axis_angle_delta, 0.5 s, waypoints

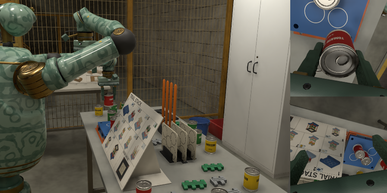R 325 -126 397, 0 0 -100, 0 100 0, 110. L 590 55 191, 0 1 -100, -88 47 0, 52. Base. Camera -359 -1138 563, 70 67 -23, 69 -72 1

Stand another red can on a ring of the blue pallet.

right position: 0.0 0.0 0.0
left position: -0.4 -2.5 0.0; rotation: 0.04 -0.02 -1.00 2.7; gripper: 4.0
base: 0.0 0.0 0.0
